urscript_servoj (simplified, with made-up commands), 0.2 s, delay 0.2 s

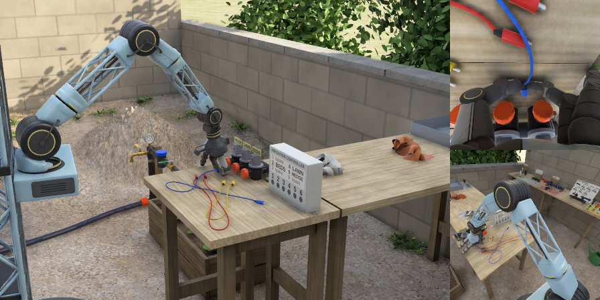R joints -9 46 8 97 -7 25 -78, 790 205 4, 20 10 -98, -15 99 7, 8, tips 0 -18 157, 30 119 162, 0 14 159, -30 119 162. Torso joints 459. Camera 84 -1986 883, 30 90 -32, 95 -32 0
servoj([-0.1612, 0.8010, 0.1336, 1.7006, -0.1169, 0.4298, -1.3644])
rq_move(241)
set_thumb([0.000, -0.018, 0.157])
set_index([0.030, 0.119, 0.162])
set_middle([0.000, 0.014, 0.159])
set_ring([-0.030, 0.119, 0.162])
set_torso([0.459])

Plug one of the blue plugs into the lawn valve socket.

servoj([-0.1603, 0.8016, 0.1346, 1.7006, -0.1164, 0.4288, -1.3649])
rq_move(255)
set_thumb([0.000, -0.015, 0.156])
set_index([0.030, 0.110, 0.168])
set_middle([0.000, 0.010, 0.157])
set_ring([-0.030, 0.106, 0.170])
